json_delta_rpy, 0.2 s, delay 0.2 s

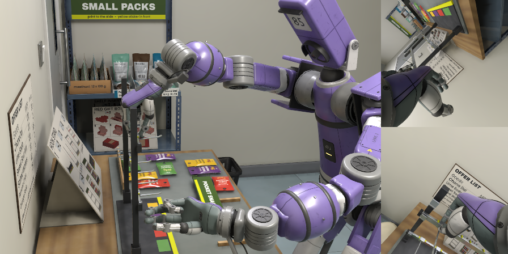R 703 -2 355, 3 -1 -100, 96 -27 3, 0, tips 16 36 124, 17 56 125, 7 45 63, -10 43 56. L 766 267 252, 99 -11 11, 10 99 11, 40, tips 15 -19 125, 24 -74 125, 7 -74 125, -10 -40 66. Base. Camera 1111 1102 757, -43 -85 -31, -89 45 2

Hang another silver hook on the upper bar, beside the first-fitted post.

{"right": {"position": {"x": 0.0, "y": -0.6, "z": 0.0}}}
